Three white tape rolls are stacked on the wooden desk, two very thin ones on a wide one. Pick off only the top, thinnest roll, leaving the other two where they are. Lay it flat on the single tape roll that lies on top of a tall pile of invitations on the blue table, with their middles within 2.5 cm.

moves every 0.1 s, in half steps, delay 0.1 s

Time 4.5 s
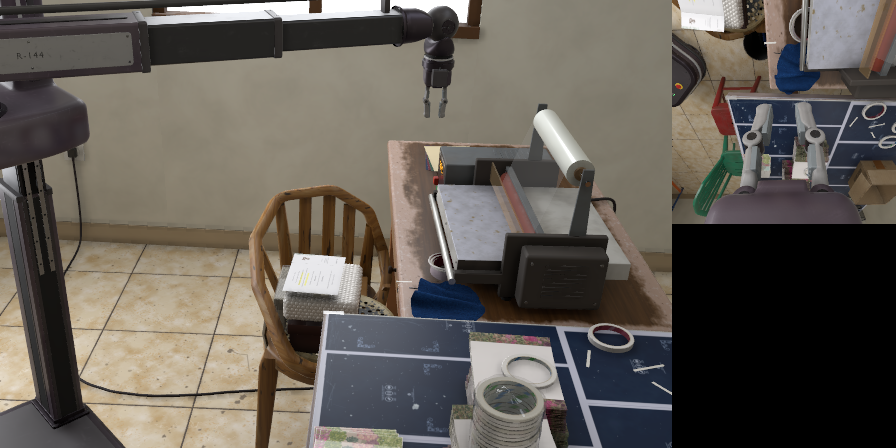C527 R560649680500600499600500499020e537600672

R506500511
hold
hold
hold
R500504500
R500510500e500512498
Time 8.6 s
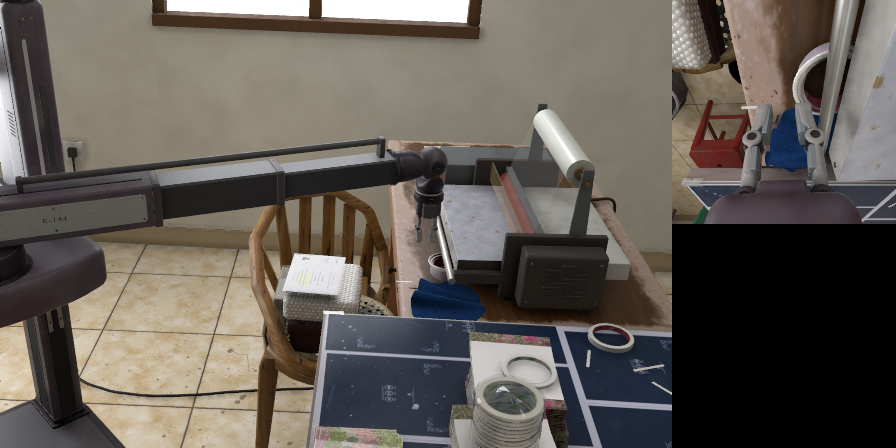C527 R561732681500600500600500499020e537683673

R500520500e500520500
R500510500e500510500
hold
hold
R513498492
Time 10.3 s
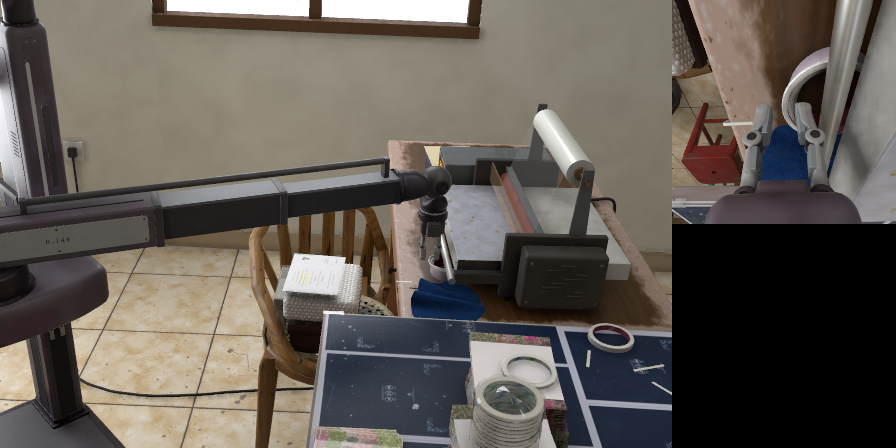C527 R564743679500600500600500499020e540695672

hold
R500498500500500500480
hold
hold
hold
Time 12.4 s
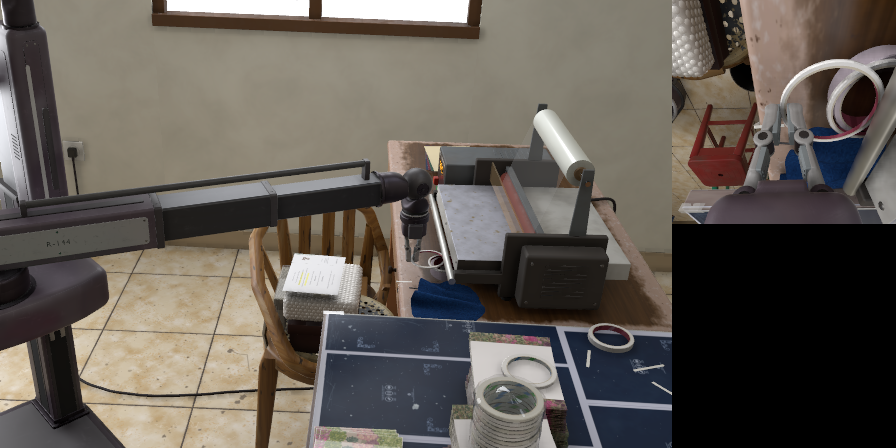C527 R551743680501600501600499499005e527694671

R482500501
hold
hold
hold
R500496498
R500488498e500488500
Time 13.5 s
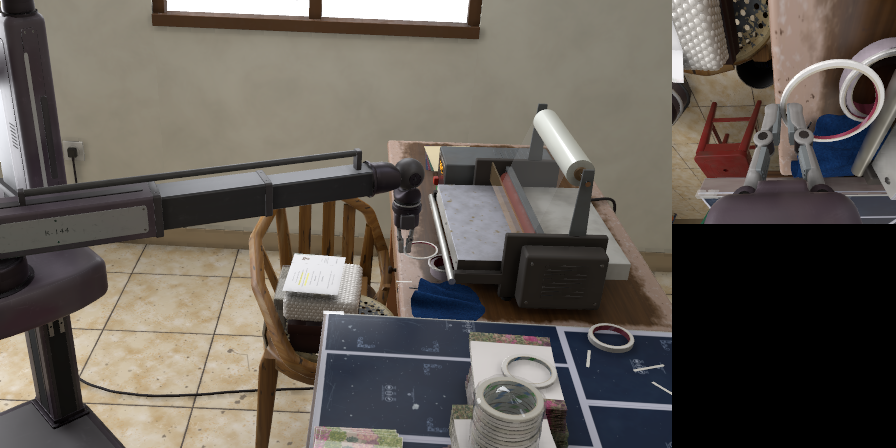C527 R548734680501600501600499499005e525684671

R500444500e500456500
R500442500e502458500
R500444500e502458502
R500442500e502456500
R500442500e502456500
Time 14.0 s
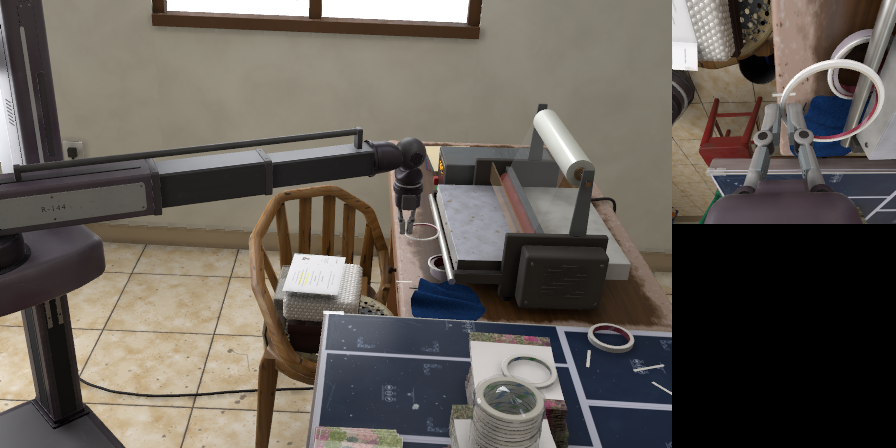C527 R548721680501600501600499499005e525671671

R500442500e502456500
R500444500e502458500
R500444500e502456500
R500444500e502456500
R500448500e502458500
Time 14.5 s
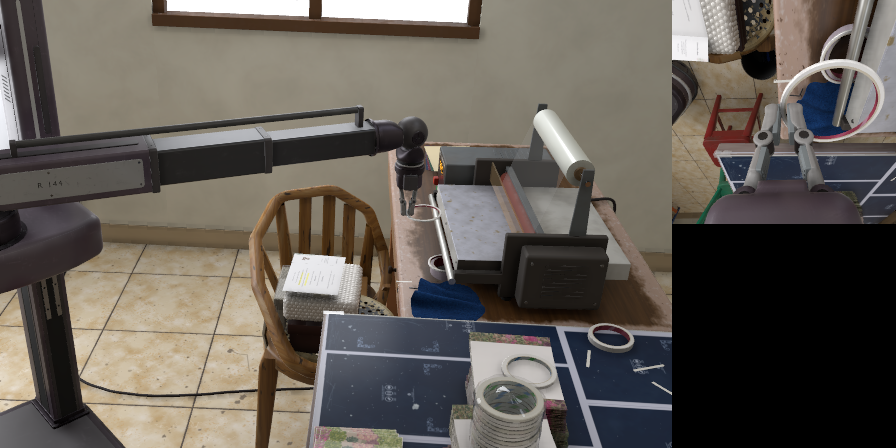C527 R548709680501600501600499499005e525659671

R500458500e502458500
R500474498e502474500
hold
R500500500
hold
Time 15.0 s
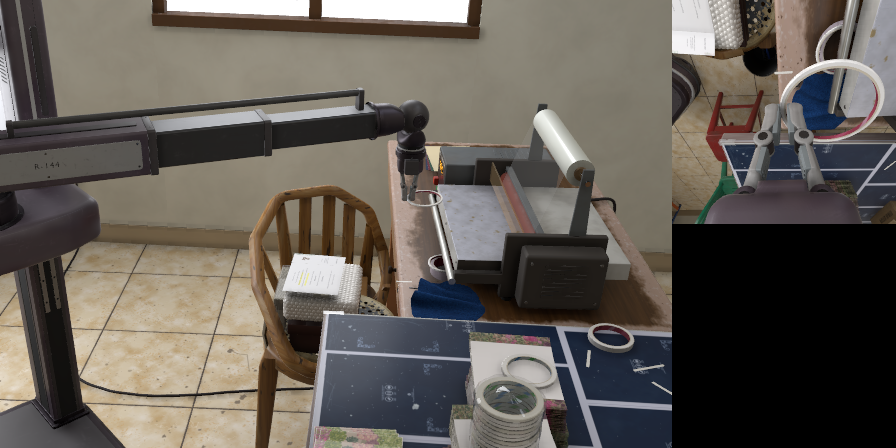C527 R548702680501600501600499499005e524653671

hold
hold
R505500477498500502500
R511500450
R517500421
R520500402
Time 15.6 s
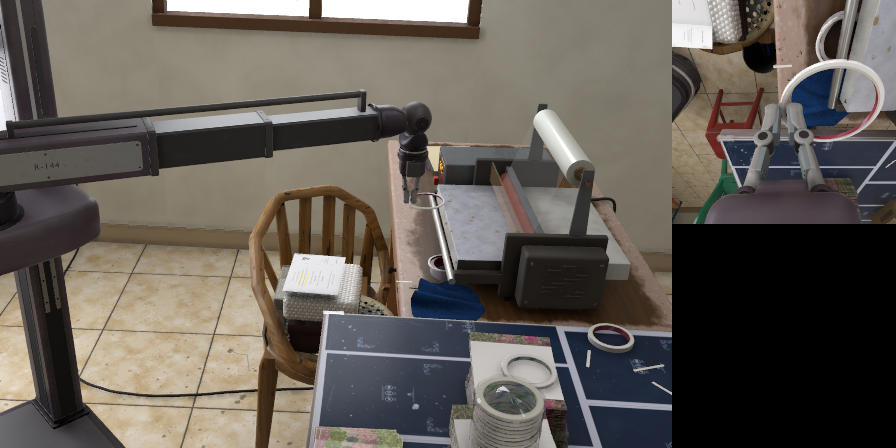C527 R550702672500600500600500499005e527653663

R523500396
R523500394
R523500394
R523500394
R523500394
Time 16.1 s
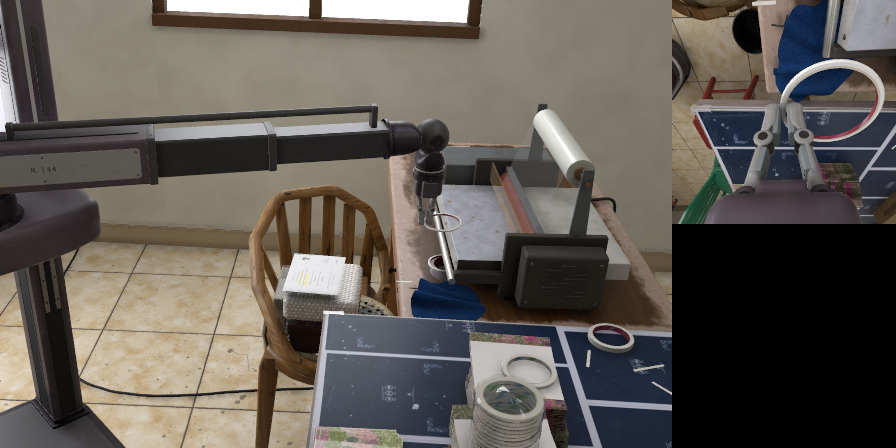C527 R556702644500600500600500499005e533653637

R523500394
R523500392
R523500394
R523500396
R523500394
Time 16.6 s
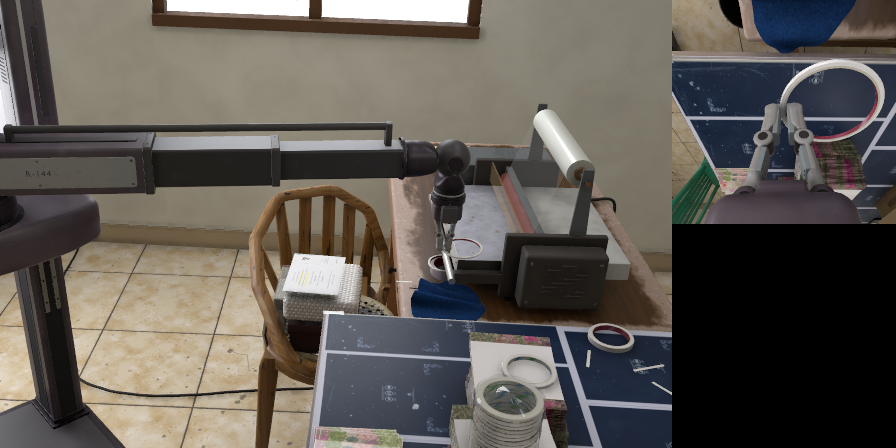C527 R562702614500600500600500499005e539653610

R523500394
R523500394
R523500394
R521500394
R522500396
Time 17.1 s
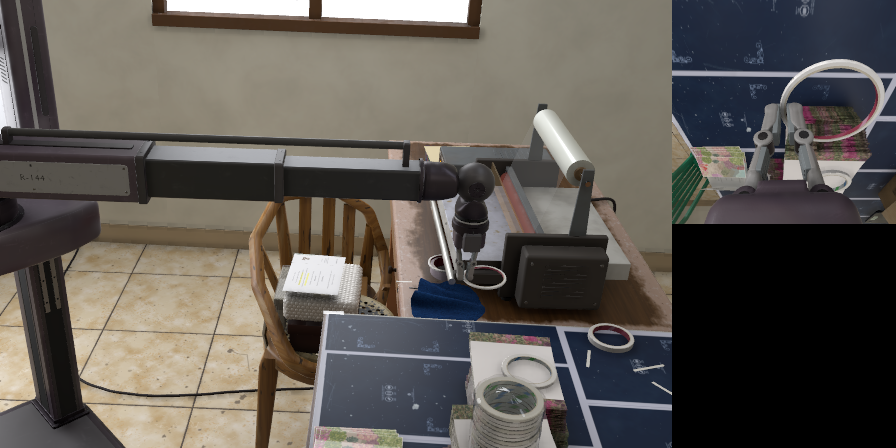C527 R569702585500600500600500499005e545653584

R523500394498500500500
R523500394
R523500394
R523500394
R522500396
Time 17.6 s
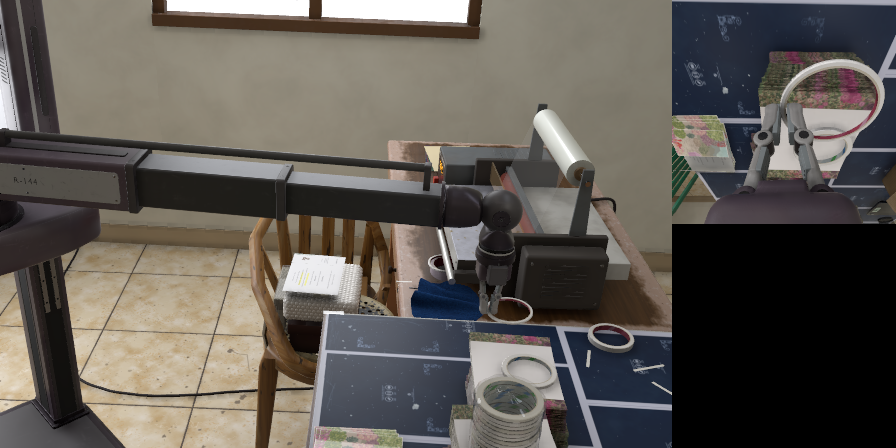C527 R575702556499600500600501499005e552653558

R520500402
R520500412
R514500431
R509500452
R505500475
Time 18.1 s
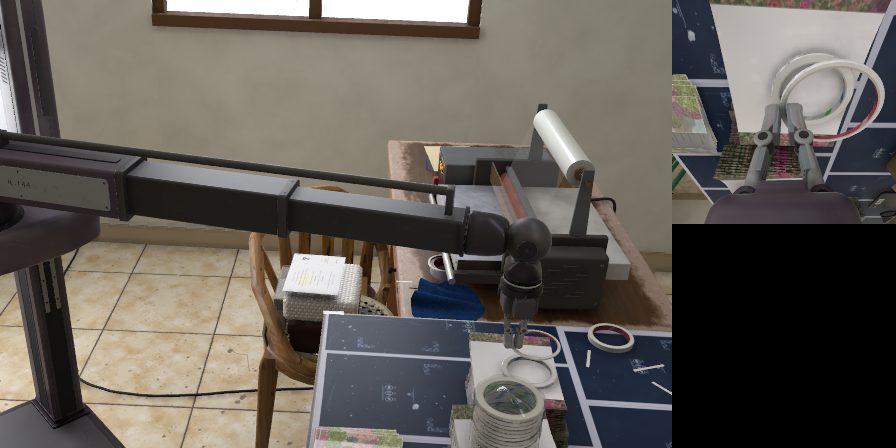C527 R580702532499600500600501499005e557653538

hold
R500500500
hold
R498500500
R491500505
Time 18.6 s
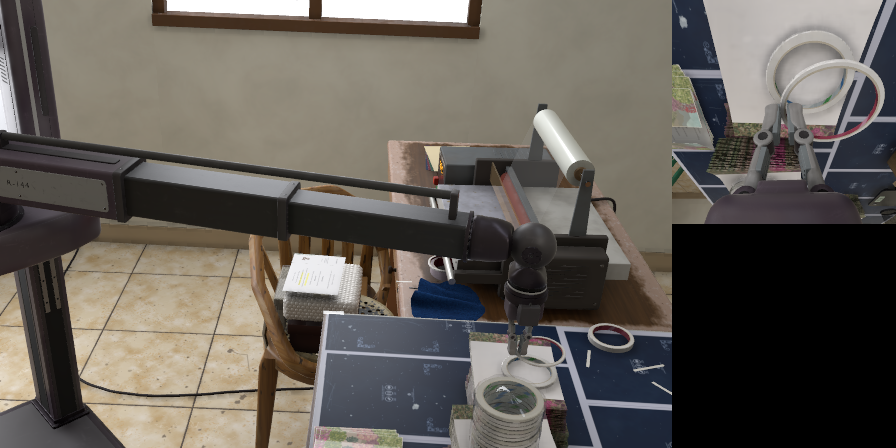C527 R581702530500600500600500499005e557653538

R481500511
R485500508500500498500
hold
hold
hold
hold
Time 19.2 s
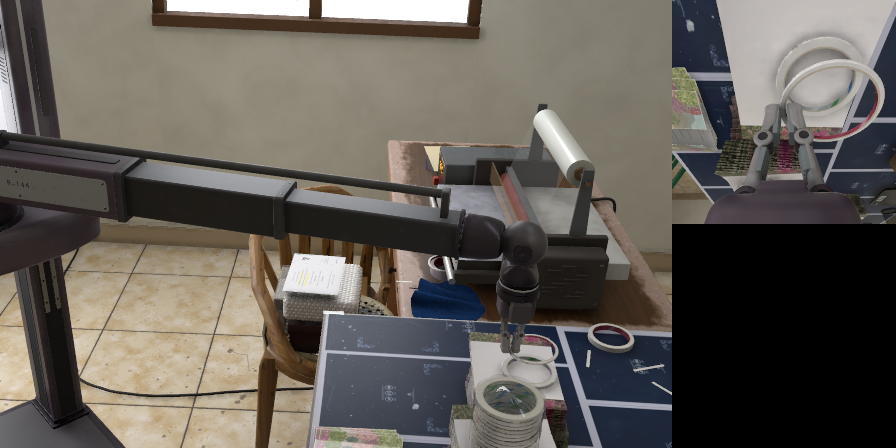C527 R578702532500600500600500499005e554653539

R500510500e500510500
R500528500e500528500
R500540500e500540500
R500542500e500542500
R500534500e500534500
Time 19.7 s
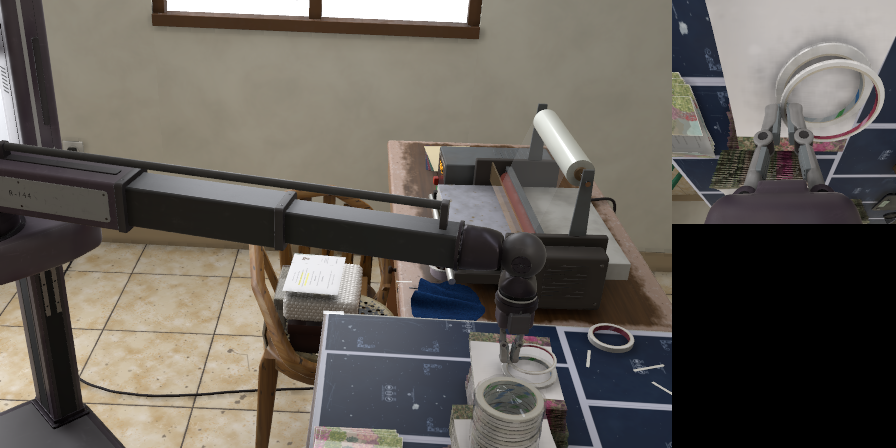C527 R578709532500600500600500499005e554660539

R500518500e502518500
hold
hold
hold
hold
R500500500500500500524
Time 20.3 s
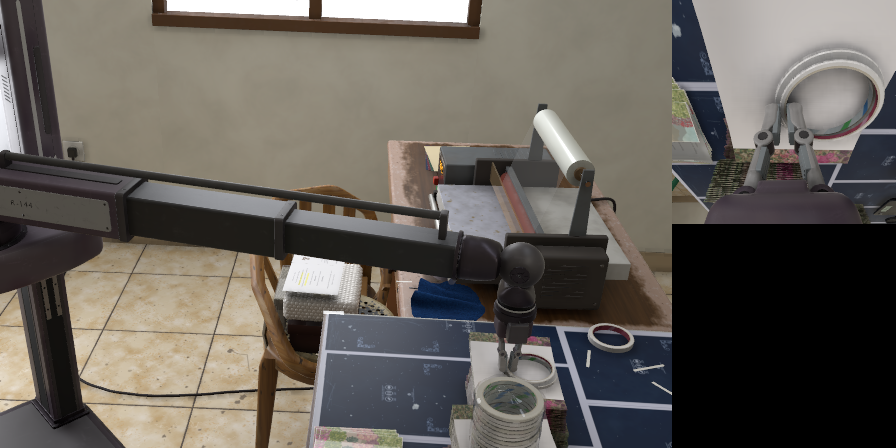C527 R578711532500600500600500499005e554663539

hold
hold
hold
hold
hold
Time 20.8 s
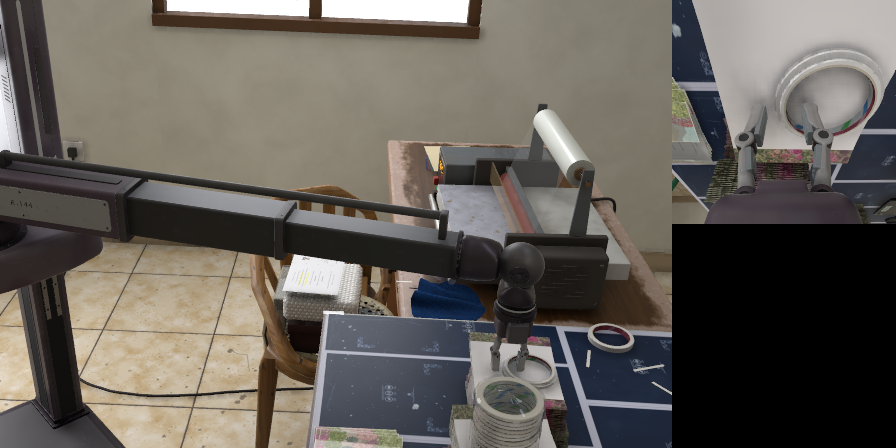C527 R578712532500600500600500499030e554663539

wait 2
R500496500
R500486500e500486500
R500470500e500470500
R500456500e500460500
R500446500e500456500
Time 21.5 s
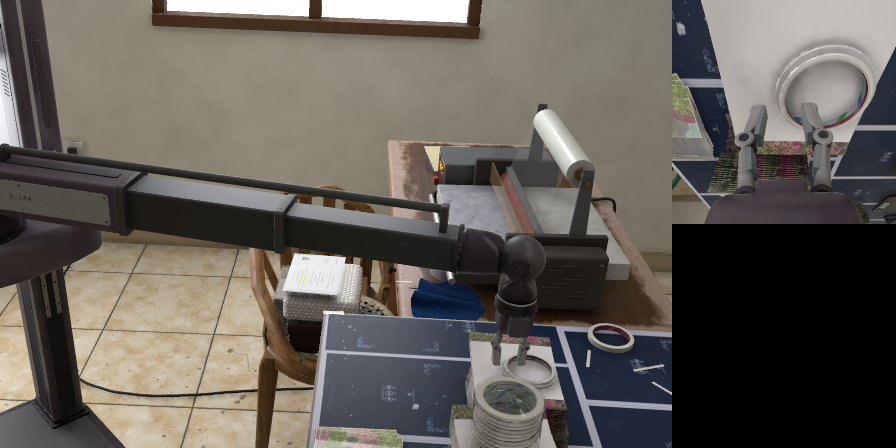C527 R578706532500600500600500499030e554657539

R500442500e500456500
R500442500e500456500
R500444500e500458500
R500450500e500456500
R500466500e500466500
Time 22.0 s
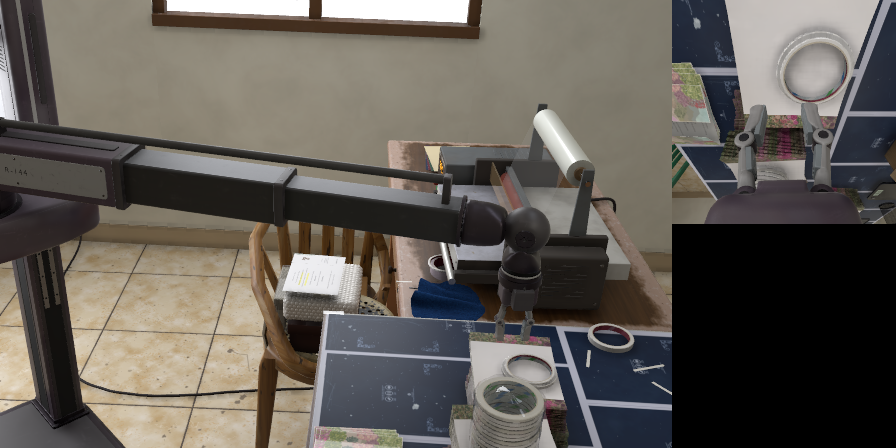C527 R578693532500600500600500499030e554644539

hold
hold
hold
hold
hold
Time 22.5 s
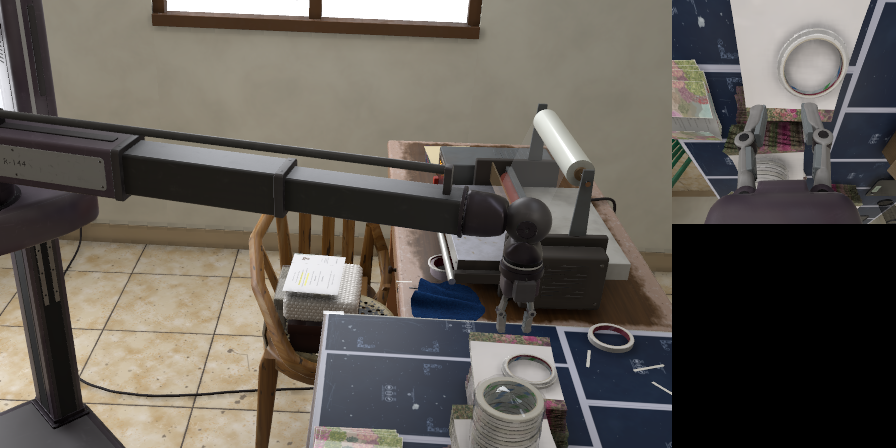C527 R578691532500600500600500499030e554643539

hold
hold
hold
hold
hold
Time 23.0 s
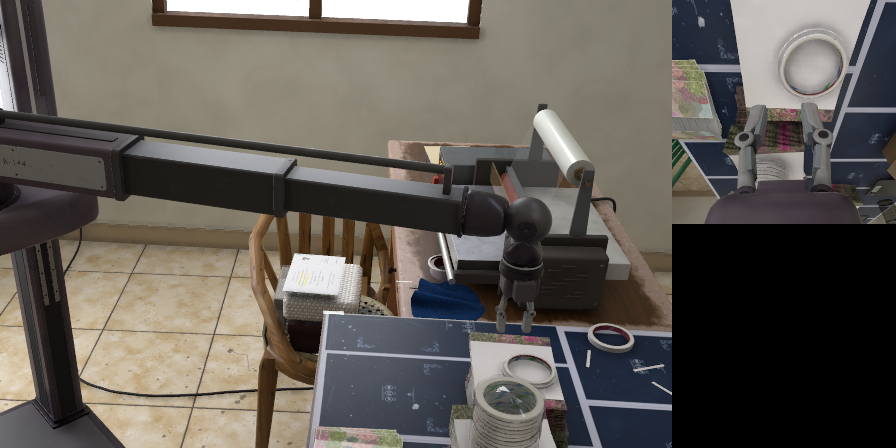C527 R578691532500600500600500499030e554643539

hold
hold
hold
hold
hold
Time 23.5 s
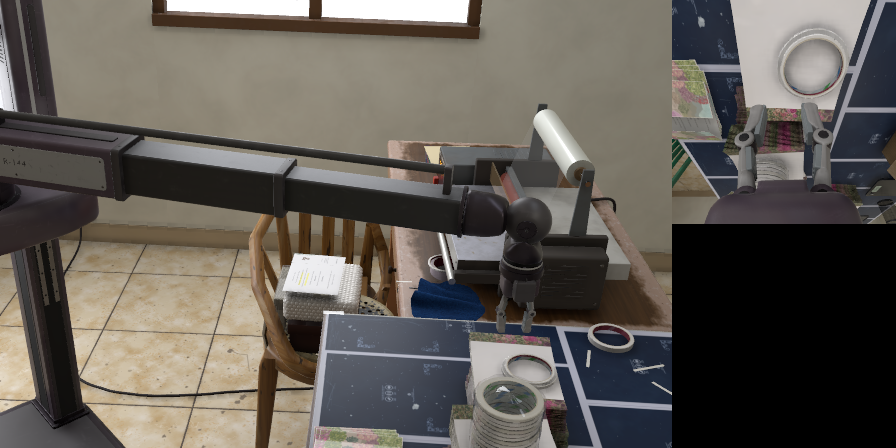C527 R578691532500600500600500499030e554643539

done
